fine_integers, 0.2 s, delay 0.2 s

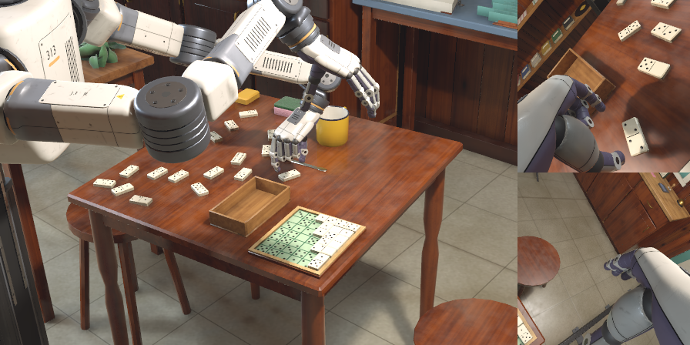R 625 17 375, 0 0 -100, 100 0 0, 96, tips 15 -12 123, 21 106 124, 4 106 125, -13 107 122, -28 104 102. L 491 384 53, -1 -2 -100, 71 70 -2, 38, tips 15 -10 124, 15 -83 126, 6 -43 74, -10 -40 66, -21 -39 59. Base. Camera 687 -1289 983, -14 86 -49, 99 13 -5
62470,1697,37459,22213,22210,4,9600,1493,-1202,12307,2112,10563,12425,394,10632,12533,-1255,10667,12163,-2813,10435,10223,49124,38431,5275,12158,28933,-406,3807,1473,-1012,12427,1528,-8291,12558,615,-4347,7406,-1002,-3987,6575,-2128,-3913,5937,0,0,0

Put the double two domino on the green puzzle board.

62469,1691,37455,22216,22209,6,9600,1492,-1200,12307,2112,10562,12425,393,10631,12533,-1256,10666,12164,-2814,10435,10224,48577,40254,3919,13772,28280,-251,3805,1477,-1055,12427,1530,-8259,12559,613,-4348,7417,-1007,-3993,6574,-2126,-3863,5976,13,-9,0
